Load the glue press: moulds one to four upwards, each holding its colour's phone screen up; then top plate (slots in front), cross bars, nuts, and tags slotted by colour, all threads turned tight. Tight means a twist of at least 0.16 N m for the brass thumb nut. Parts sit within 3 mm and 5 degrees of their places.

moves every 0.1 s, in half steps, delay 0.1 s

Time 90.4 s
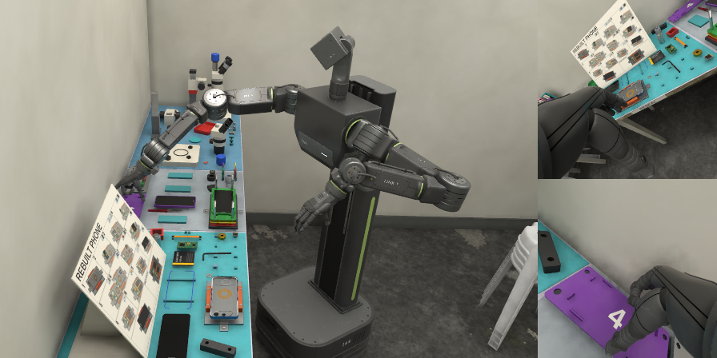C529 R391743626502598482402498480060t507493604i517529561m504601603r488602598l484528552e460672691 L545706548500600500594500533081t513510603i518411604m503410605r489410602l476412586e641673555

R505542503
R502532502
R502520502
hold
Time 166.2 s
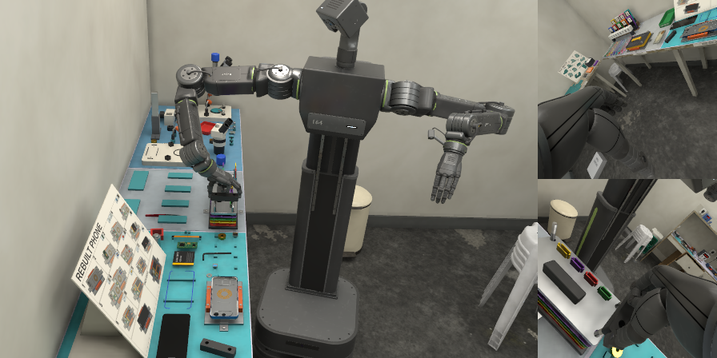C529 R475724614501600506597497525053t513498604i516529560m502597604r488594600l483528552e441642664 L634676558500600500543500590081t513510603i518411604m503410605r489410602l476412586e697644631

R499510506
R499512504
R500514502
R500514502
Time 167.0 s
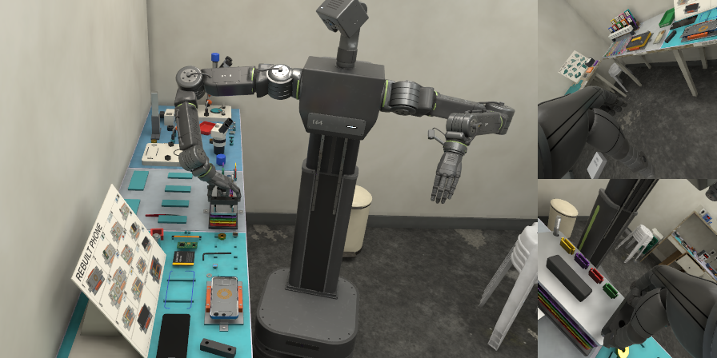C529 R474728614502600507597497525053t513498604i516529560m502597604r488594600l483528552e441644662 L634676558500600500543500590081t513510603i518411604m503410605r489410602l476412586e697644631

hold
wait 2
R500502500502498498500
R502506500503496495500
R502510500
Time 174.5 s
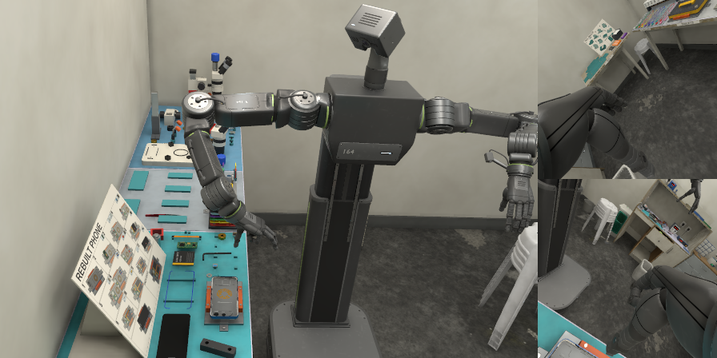C529 R502711529502600508600498500059t507494604i516529560m503601603r488602597l484528552e457639586 L671676527500600500519500598081t513510603i518411604m503410605r489410602l476412586e714644613

R488498456502578500500
R486498456500578498500
R487500454500578498500
R486500454500578498500
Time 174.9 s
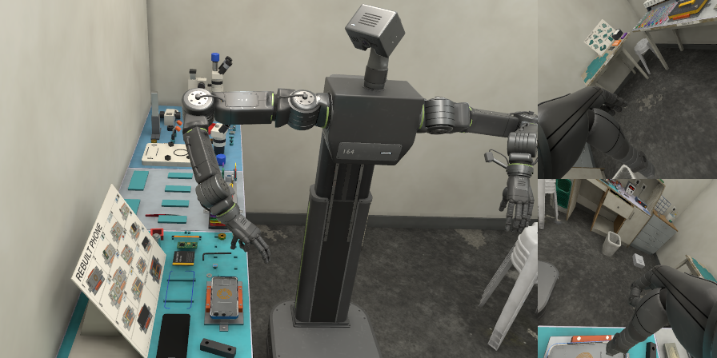C529 R500711520506600508589498454059t507494604i516529560m503601603r488602597l484528552e457637589 L671676527500600500519500598081t513510603i518411604m503410605r489410602l476412586e714644614

R487500454502578498500
R488498456502578498500
R488498456500578498500
R488498456500578498500
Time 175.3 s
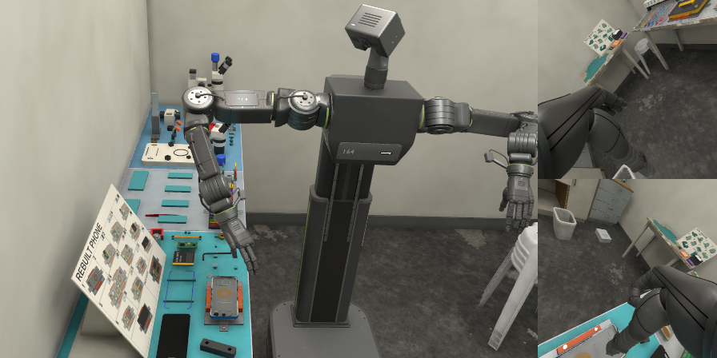C529 R497711512511599506557499418059t507494604i516529560m503601603r488602597l484528552e456637591 L671676527500600500519500598081t513510603i518411604m503410605r489410602l476412586e714644613

R490498455500578498500
R490498455500578498500
R489498453498578498500
R487498454496578499500
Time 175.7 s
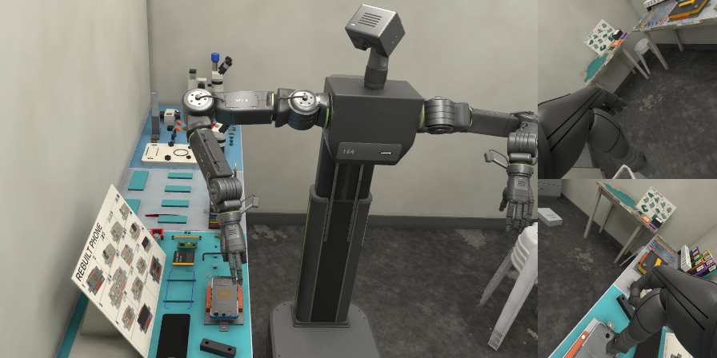C529 R495712504513599501513499401059t507494604i516529560m503601603r488602597l484528552e457638589 L671676527500600500519500598081t513510603i518411604m503410605r489410602l476412586e714644613

R489498451496578499500
R487496454496578499500
R487496454496578499500e515524441
R487498454496580499500e520522434
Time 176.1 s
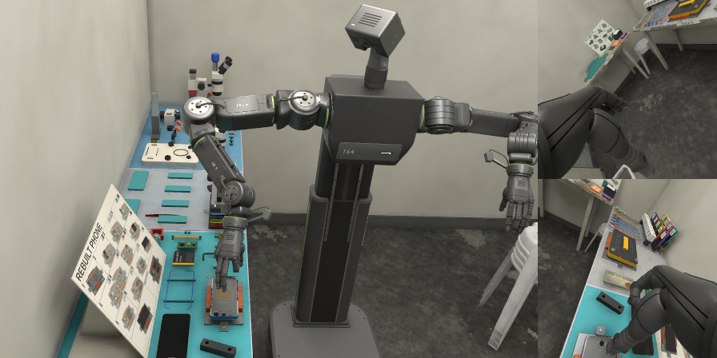C529 R493711495514599493466498406059t507494604i516529560m503601603r488602597l484528552e458641582 L671676527500600500519500598081t513510603i518411604m503410605r489410602l476412586e714644614

R489498453496580499500
R489498453496578501500
R490498455496578501500
R492500455498578500500e545524416
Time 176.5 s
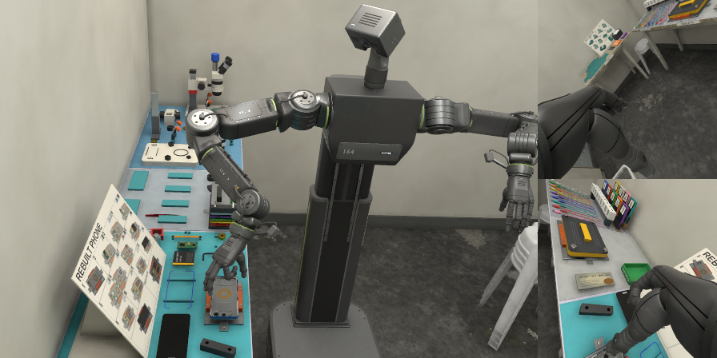C529 R490711486510598485426497433059t507494604i516529560m503601603r488602597l484528552e462645570 L671676527500600500519500598081t513510603i518411604m503410605r489410602l476412586e714644614

R495504458498574498500e551488407
R495504458498572500500e561450396
R490518457497572503500e572442393
R486540456497574505500e591470393
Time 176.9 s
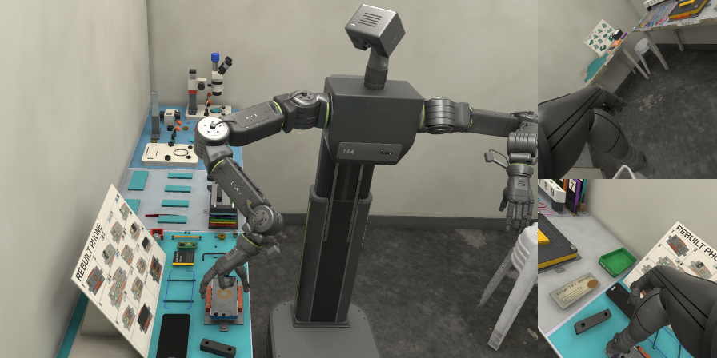C529 R489713478504598481404498473059t507494604i516529560m503601603r488602597l484528552e470645554 L671676527500600500519500598081t513510603i518411604m503410605r489410602l476412586e714644614

R488576464497564503500e596502407
R492608473498546502500e594538425
R495614487498526502500
R499598496500512500500
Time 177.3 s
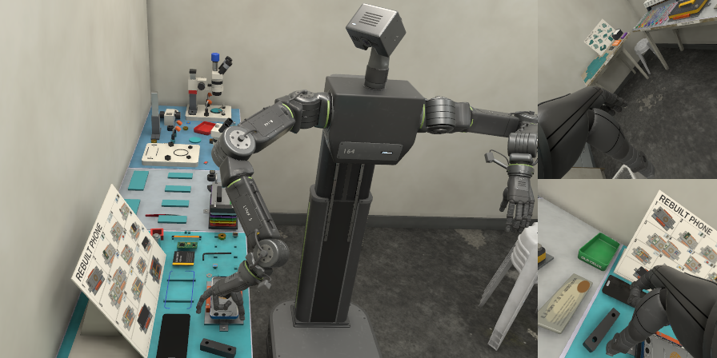C529 R487727471495598480400496509059t507494604i516529560m503601603r488602597l484528552e485643537 L671676527500600500519500598081t513510603i518411604m503410605r489410602l476412586e714644614

R500564502
R501532504
hold
hold
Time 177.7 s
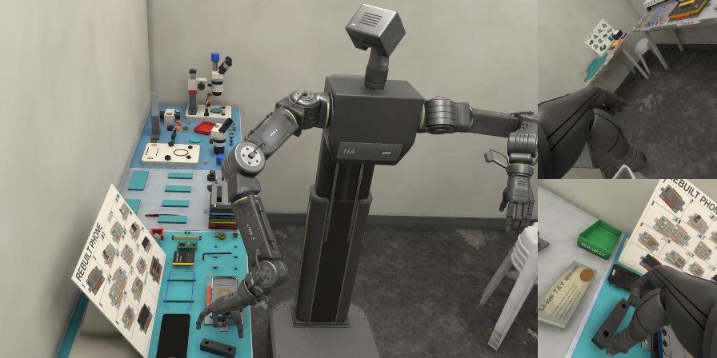C529 R487738471494598480401497512059t507494604i516529560m503601603r488602597l484528552e492651534 L671676527500600500519500598081t513510603i518411604m503410605r489410602l476412586e714644614

hold
R498522502
R497546503
R497562503498498500500
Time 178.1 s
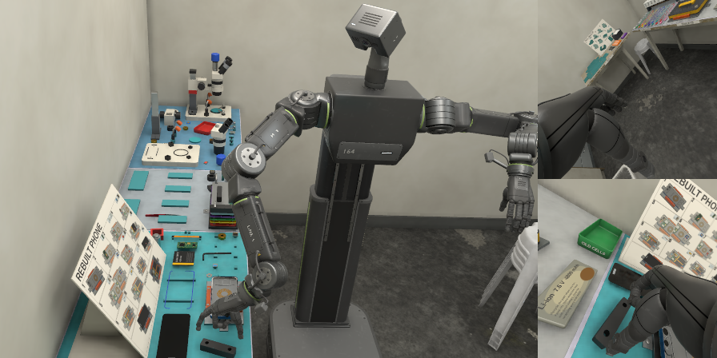C529 R487740471494598480401497512059t507494604i516529560m503601603r488602597l484528552e493652534 L671676527500600500519500598081t513510603i518411604m503410605r489410602l476412586e714644614

R497562503
R497552503
R498540502
R500524502
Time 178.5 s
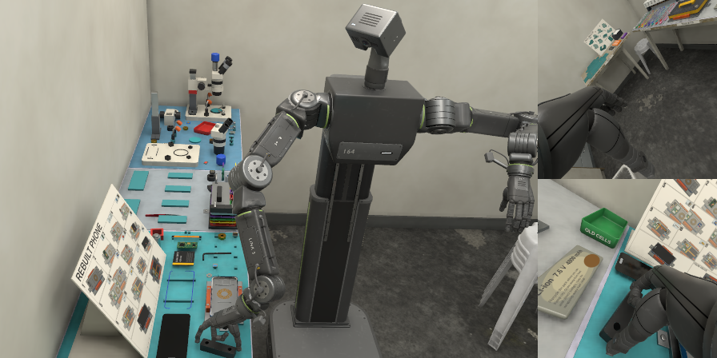C529 R486750471494598480401496511059t507494604i516529560m503601603r488602597l484528552e497660534 L671676527500600500519500598081t513510603i518411604m503410605r489410602l476412586e714644614

hold
hold
hold
Rt501506501m500495501r501494503
Rt501507501m500492503r501492503
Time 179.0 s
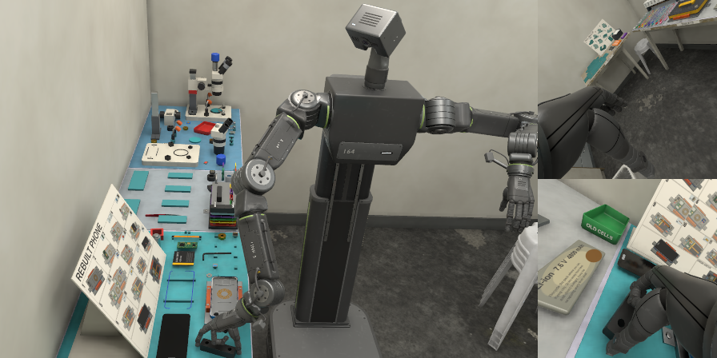C529 R486753471494598480401496511059t507494604i516529560m503601603r488602597l484528552e499663534 L671676527500600500519500598081t513510603i518411604m503410605r489410602l476412586e714644614

Rt501506500m500492502r501492503
Rt502505500m501492502r501492503
Rt502507500r501492503
Rt502511500r501492502
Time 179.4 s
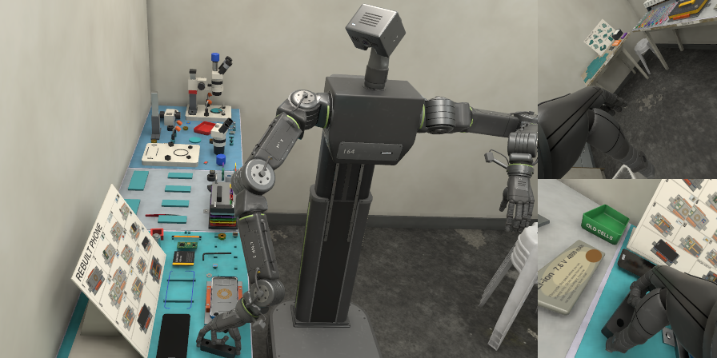C529 R486753471494598480401496511055t509496604i516529560m503597604r489595600l484528552e499663534 L671676527500600500519500598081t513510603i518411604m503410605r489410602l476412586e714644614

Rt501514500m500493502r501492502
Rt500517500r501493502
Rt499519500
hold
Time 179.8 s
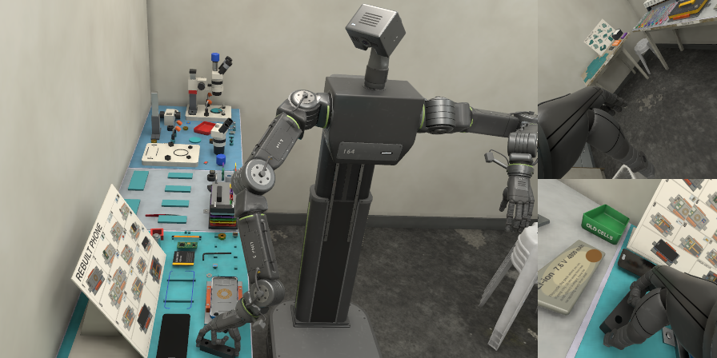C529 R486753471494598480401496511053t513499604i516529560m503599604r489595600l484528552e499663534 L671676527500600500519500598081t513510603i518411604m503410605r489410602l476412586e714644614

hold
R499478504e489482496
R502454502e480462494
R515426495500498500500
R533416484500494500500
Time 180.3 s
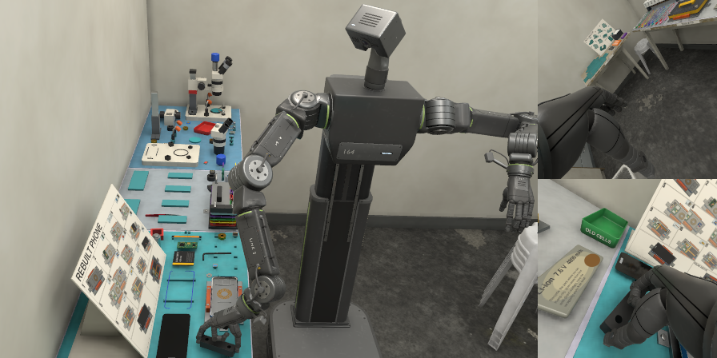C529 R486748471494598479401496511053t513499604i516529560m503599604r489596600l484528552e498660533 L671676527500600500519500598081t513510603i518411604m503410605r489410602l476412586e714644614

R562434467500488500500
R588464453500484500500
R603488446500482500500
R603496448500482500500e583518469
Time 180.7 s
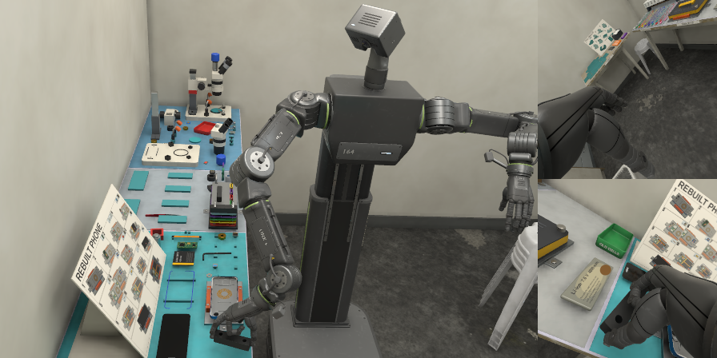C529 R498738464496598479400496504053t513499604i516529560m503599604r489596600l484528552e498653531 L671676527500600500519500598081t513510603i518411604m503410605r489410602l476412586e714644614

R585498458500484500500e574512475
R561498470500488500500
R533498484
R513498495
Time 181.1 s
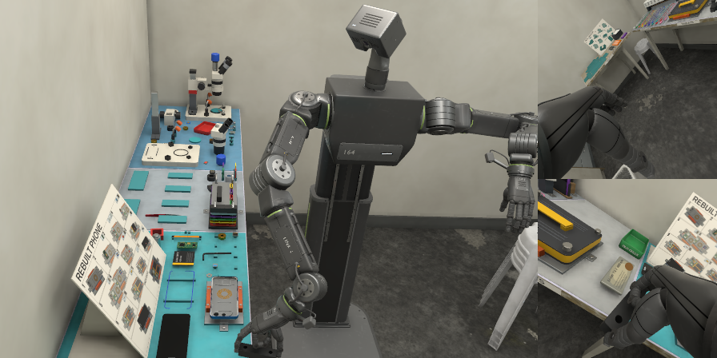C529 R512738456497598479400496495053t513499604i516529560m503599604r489596600l484528552e511656526 L671676527500600500519500598081t513510603i518411604m503410605r489410602l476412586e714644614

hold
hold
hold
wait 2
B497500498
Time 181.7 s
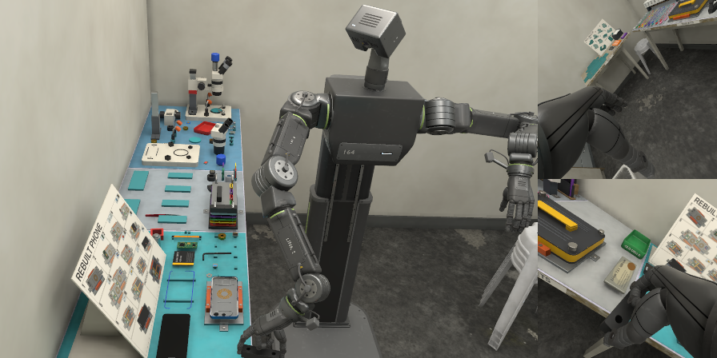C529 R513738456497598479400496494053t513499604i516529560m503599604r489596600l484528552e513656526 L671676527500600500519500598081t513510603i518411604m503410605r489410602l476412586e714644614

B490500492
B479500483
B467501474
B456501466
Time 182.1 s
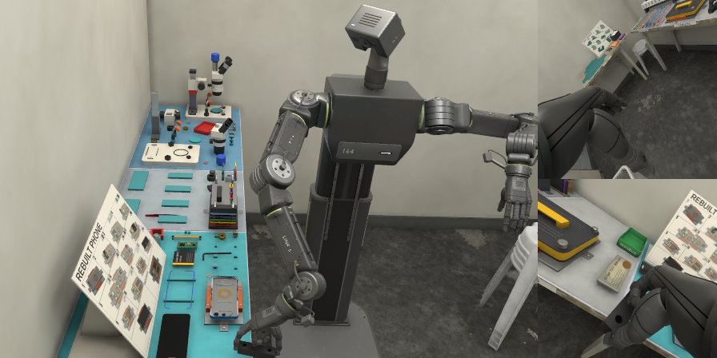C529 R511739459497598480400496496053t513499604i516529560m503599604r489596600l484528552e510656532 L670676527500600501521499598081t513510603i518411604m503410605r489410602l476412586e714645615

B448501460
B441502455
B436502451
B433503448
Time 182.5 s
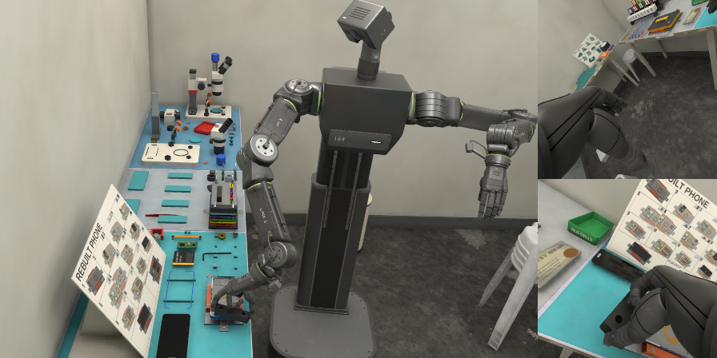C529 R491738493495598480400496508053t513499604i516529560m503599604r489596600l484528552e500656562 L658676542500600500532500595081t513510603i518411604m503410605r489410602l476412586e712645622

B432503447
B433503447
B437502450
B442502455
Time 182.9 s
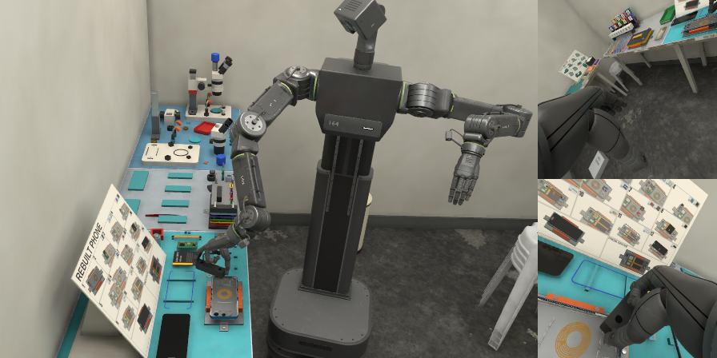C529 R473738538492598481403496523053t513499604i516529560m503599604r489596600l484528552e493656604 L645676560500600500547500588081t513510603i518411604m503410605r489410602l476412586e711645630

B449501460
B457501467
B467501474
B478501483
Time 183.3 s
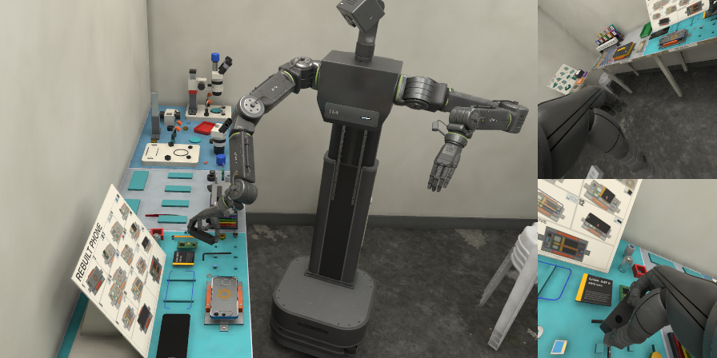C529 R464738574489598482406496535053t513499604i516529560m503599604r489596600l484528552e492656638 L637676576500600500557500582081t513510603i518411604m503410605r489410602l476412586e711644637

B490500492
B495496495
B491488489
B483478479
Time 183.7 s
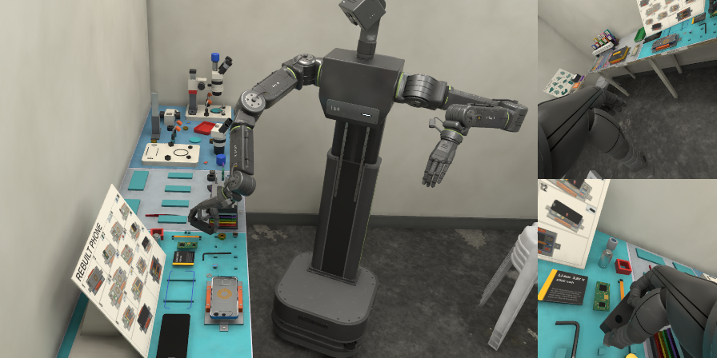C529 R462738584488598482408496538053t513499604i516529560m503599604r489596600l484528552e492656647 L636676580500600500560500580081t513510603i518411604m503410605r489410602l476412586e711644639

B474468470
B467461463
B461455457
B458452453
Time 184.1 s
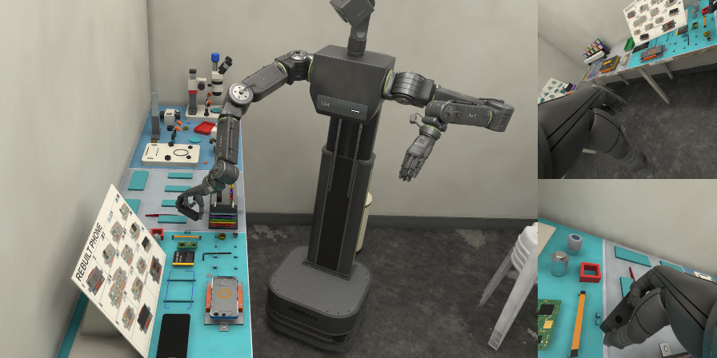C529 R445738610487598483411496546053t513499604i516529560m503599604r489596600l484528552e480656671 L618676591500600500566500575081t513510603i518411604m503410605r489410602l476412586e699645644

B457451452
B458452453
B461455456
B465460461
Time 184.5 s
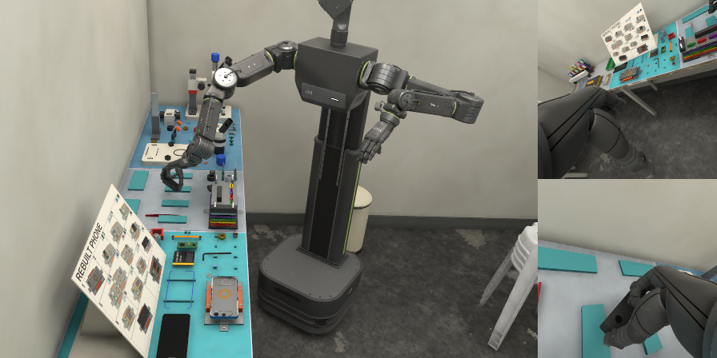C529 R423738656485598485418496558053t513499604i516529560m503599604r489596600l484528552e466656711 L590676614500600500576500565081t513510603i518411604m503410605r489410602l476412586e678645655

B471466467
B479474475
B487484485
B495494494
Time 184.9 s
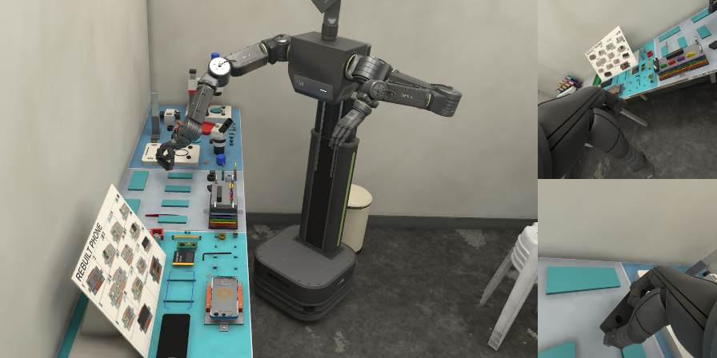C529 R410738693484598486425497566053t513499604i516529560m503599604r489596600l484528552e459656742 L573675633500600500582500557081t513510603i518411604m503410605r489410602l476412586e664644664

hold
hold
hold
hold
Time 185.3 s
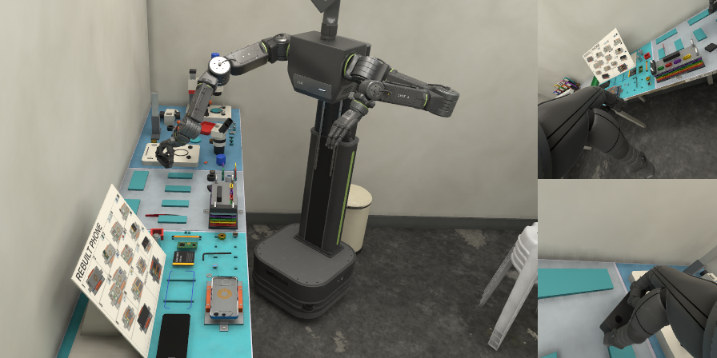C529 R410738695484598487425496566053t513499604i516529560m503599604r489596600l484528552e459656745 L572676633500600500583500556081t513510603i518411604m503410605r489410602l476412586e663644665

hold
hold
hold
hold
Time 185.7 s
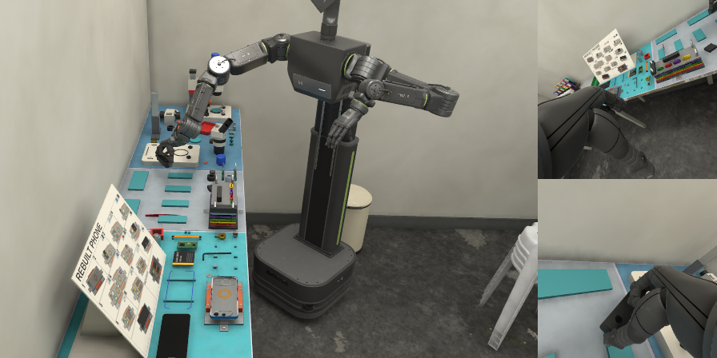C529 R409738695483598487425496566053t513499604i516529560m503599604r489596600l484528552e459656745 L572676635500600500583500556081t513510603i518411604m503410605r489410602l476412586e663644665

hold
hold
R501494504
R501470504
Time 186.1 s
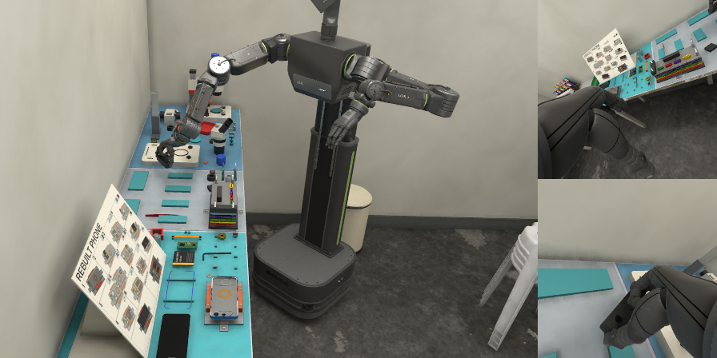C529 R410738695483598487425496566053t513499604i516529560m503599604r489596600l484528552e459656745 L572676634500600500583500556081t513510603i518411604m503410605r489410602l476412586e663644665

R504442501500498500500
R524414490500490500500
R552406478500478500500e476422522
R588428464500464500500e488424501
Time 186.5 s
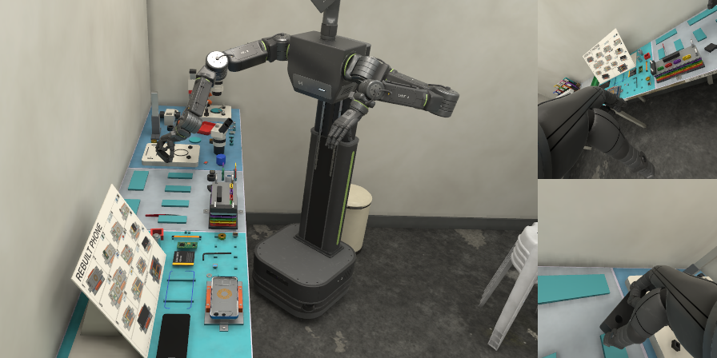C529 R410732695483598487425496566053t513499604i516529560m503599604r489596600l484528552e455650748 L572676634500600500583500556081t513510603i518411604m503410605r489410602l476412586e663644666

R612460452500454500500e501442485
R629486444502448498500e509468477
R632496441502444498500e513484475
R634500441500444498500e519488465
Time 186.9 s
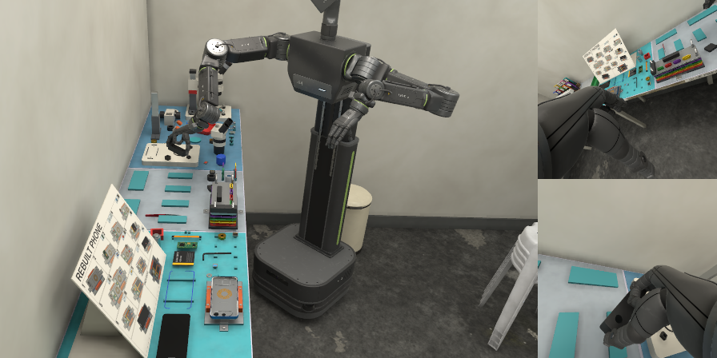C529 R428721686487598483410496544053t513499604i516529560m503599604r489596600l484528552e454639748 L572676634500600500583500556081t513510603i518411604m503410605r489410602l476412586e663644665

R634500441500444500500
R636500440500444500500
R635500443500444498500e530498452
R627500445500446498500e533498454 Le497504497
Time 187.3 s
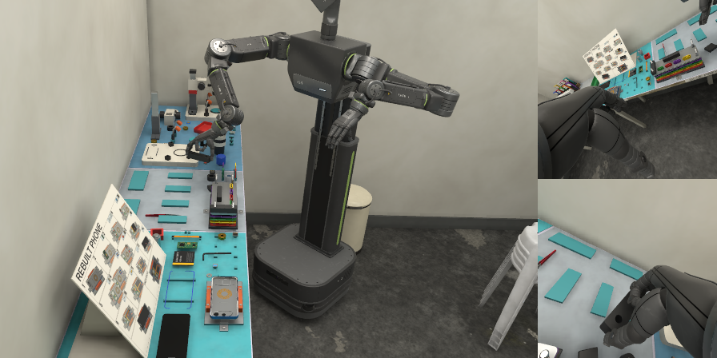C529 R452721675493598480401495511053t513499604i516529560m503599604r489596600l484528552e458638741 L572676634500600500583500556081t513510603i518411604m503410605r489410602l476412586e663644665

R612500452500452498500e533500456
R580502465500466500500
R549506481500480498500
R523506493500490498500
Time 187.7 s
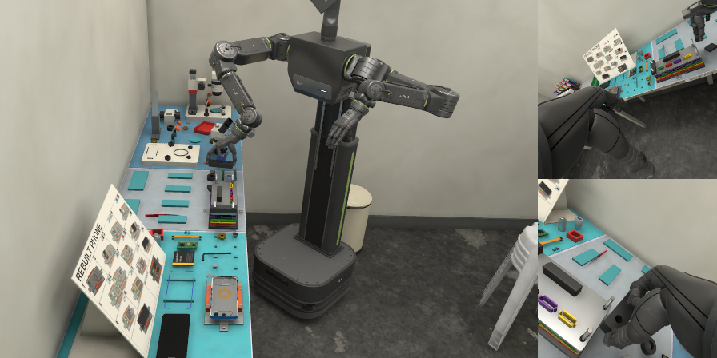C529 R473721665500598480402496482053t513499604i516529560m503599604r489596600l484528552e464637733 L572676634500600500583500556081t513510603i518411604m503410605r489410602l476412586e663645665

hold
hold
hold
hold
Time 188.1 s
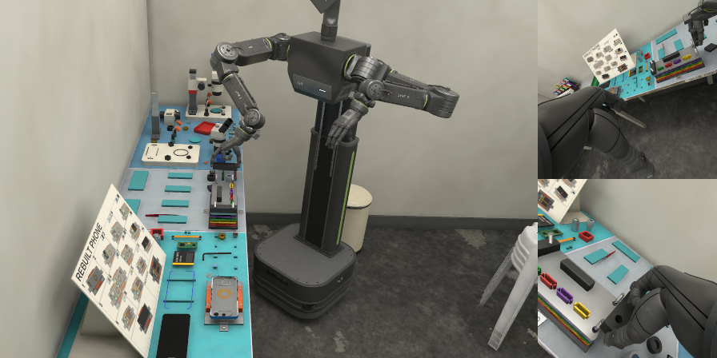C529 R476722664501598479403497477053t513499604i516529560m503599604r489596600l484528552e464638732 L572676634500600500583500556081t513510603i518411604m503410605r489410602l476412586e663645665

hold
R498498502
R497498503
hold
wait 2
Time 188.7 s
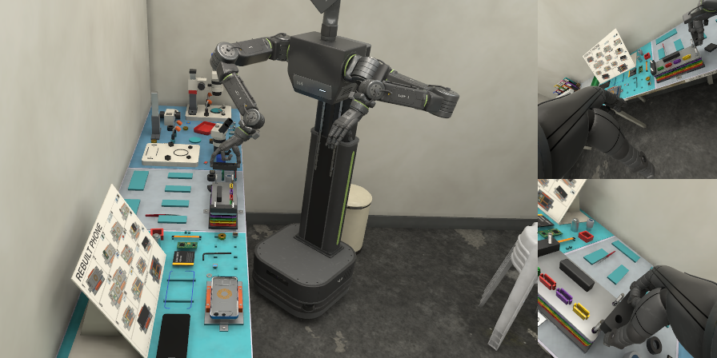C529 R475722664502598479403497477053t513499604i516529560m503599604r489596600l484528552e464638732 L572676634500600500583500556081t513510603i518411604m503410605r489410602l476412586e663645665

hold
R500500500498496502500
R501504496498494502500
R501506494497492503500
R500506492497492503500
R500506492497492503500
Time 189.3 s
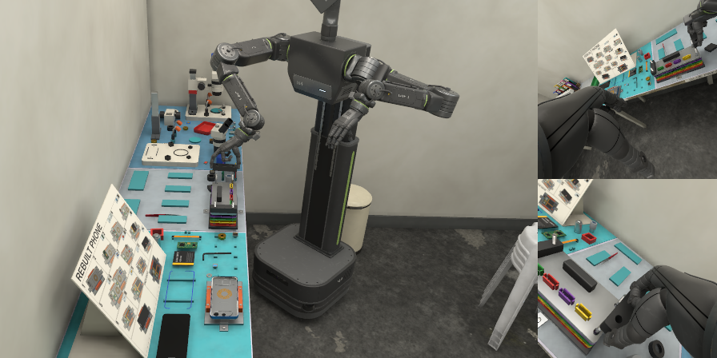C529 R475723663501598478404495474053t513499604i516529560m503599604r489596600l484528552e465639732 L572676634500600500583500556081t513510603i518411604m503410605r489410602l476412586e663645665

R500506492498492502500
R501508494498494500500
R502510498
R500512502
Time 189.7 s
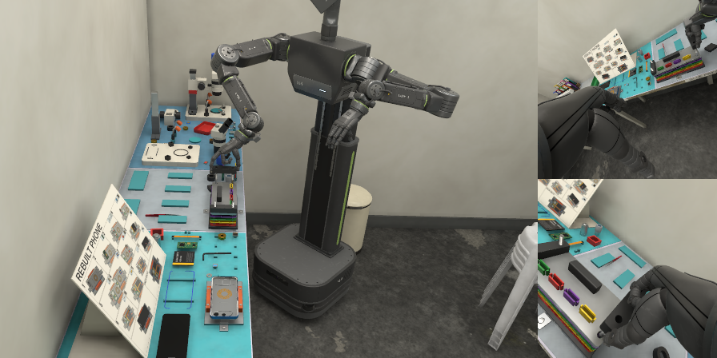C529 R476724661501597477405494470053t513499604i516529560m503599604r489596600l484528552e465640731 L572676634500600500583500556081t513510603i518411604m503410605r489410602l476412586e663645665

R500512502
R500512502e499520504
R500512502e497522507
R499512504
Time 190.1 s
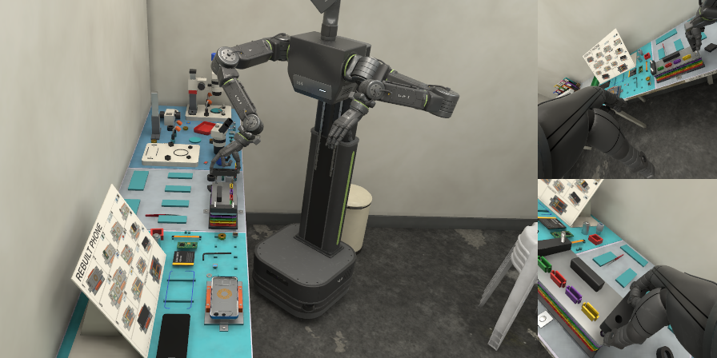C529 R476727661501597477405494470053t513499604i516529560m503599604r489596600l484528552e465642731 L572676634500600500583500556081t513510603i518411604m503410605r489410602l476412586e663645665

R499512504
hold
hold
hold
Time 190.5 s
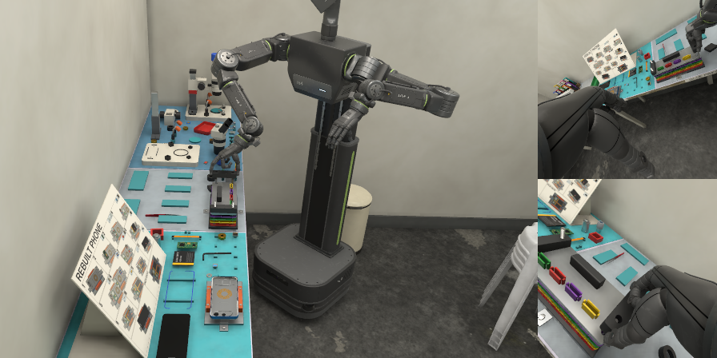C529 R475729661501597477405494470053t513499604i516529560m503599604r489596600l484528552e465645732 L572676634500600500583500556081t513510603i518411604m503410605r489410602l476412586e663645665

hold
R500502502
R500506502
R500510502500498500500
R500512502
R500512502
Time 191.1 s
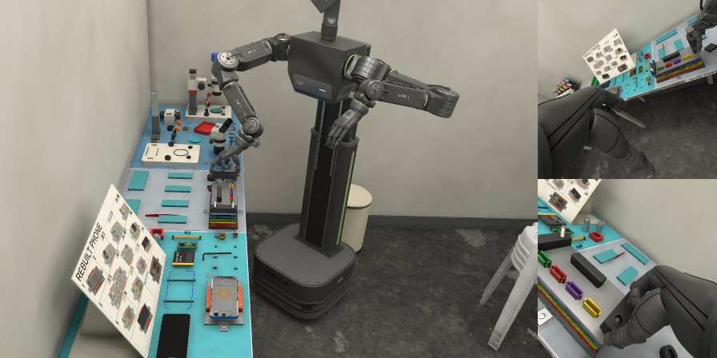C529 R476730661501597477405494470053t513499604i516529560m503599604r489596600l484528552e465646732 L572676634500600500583500556081t513510603i518411604m503410605r489410602l476412586e663645665

R500512502
R500512502e502518502
R500512502e501520504
R498498502e502498498
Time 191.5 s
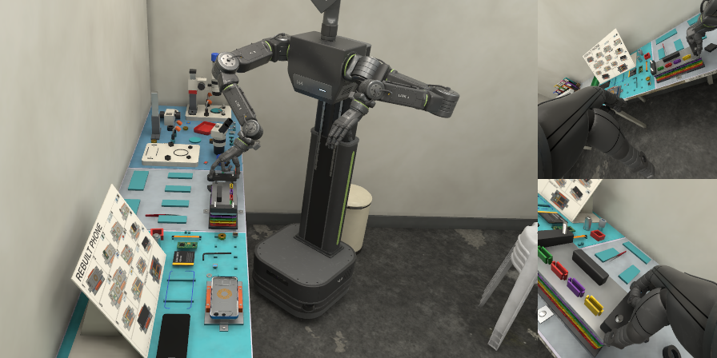C529 R476732661501597477405494469053t513499604i516529560m503600604r489596599l484528552e466648731 L572676634500600500583500556081t513510603i518411604m503410605r489410602l476412586e663645665

Re501490496
hold
R501496504
hold
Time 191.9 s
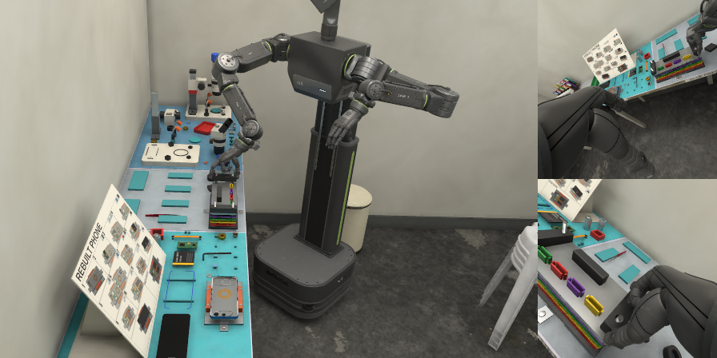C529 R476732660501597477405494469053t513499604i516529560m502599604r489596600l484528552e466648731 L572676634500600500583500556081t513510603i518411604m503410605r489410602l476412586e663645665

hold
Rt496495500m500502499r499506497
Rt496502501m500503499r499507497
Rm500504499r499507496
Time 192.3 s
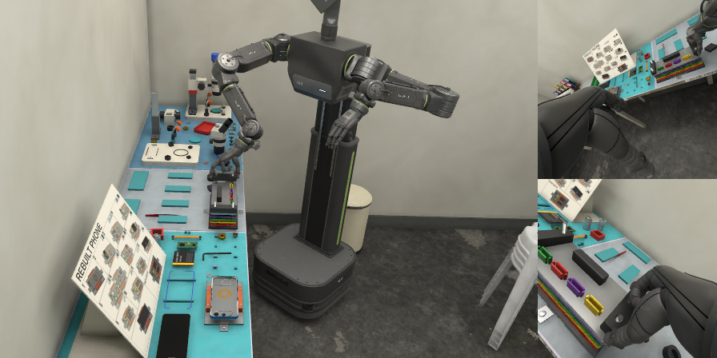C529 R476732661501597477405494469054t512498604i516529560m502600604r489597599l484528552e466648731 L572676634500600500583500556081t513510603i518411604m503410605r489410602l476412586e663645665

Rt498503501r499505498
Rt498503501m500499500r500501500
Rt499502501m500498501r500498501
Rt499497499m500498501
